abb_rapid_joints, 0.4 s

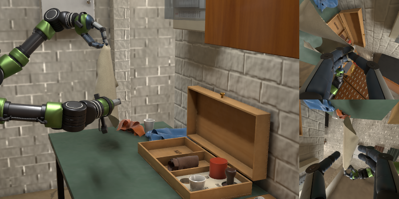R joints 12 -23 106 99 -45 150, 439 -82 254, 33 93 -18, -92 28 -26, 43, tips 0 -31 145, 12 29 146, -12 30 147. L joints 11 -9 141 62 -62 140, 502 130 452, 59 -50 -64, 49 -41 77, 0, tips 0 4 145, 12 -4 148, -12 -5 147. Torso joints 773. Base. Camera 109 -1396 586, 35 91 -23, 93 -36 0
T_ROB_R: MoveAbsJ [12.5,-23.0,105.9,99.5,-45.1,150.1], vmax, fine, tool0;
T_ROB_R: g_MoveTo 43.5;
T_ROB_R: Set_thumb [0.0,-30.9,145.4];
T_ROB_R: Set_index [11.5,29.4,146.3];
T_ROB_R: Set_middle [-11.5,29.9,146.7];
T_ROB_L: MoveAbsJ [10.9,-8.7,141.0,61.6,-62.1,139.6], vmax, fine, tool0;
T_ROB_L: g_MoveTo 0.0;
T_ROB_L: Set_thumb [0.0,3.9,144.7];
T_ROB_L: Set_index [11.5,-4.4,147.6];
T_ROB_L: Set_middle [-11.5,-4.8,147.4];
Set_torso [772.7];
Set_base [0.0,0.0,0.0];

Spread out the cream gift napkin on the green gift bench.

T_ROB_R: Set_thumb [0.0,-30.8,144.8];
T_ROB_R: Set_index [11.5,29.7,146.4];
T_ROB_R: Set_middle [-11.5,29.8,147.1];
T_ROB_L: Set_thumb [0.0,-19.4,130.3];
T_ROB_L: Set_index [11.5,17.4,135.8];
T_ROB_L: Set_middle [-11.5,16.4,135.9];
Set_base [0.0,-0.1,0.0];
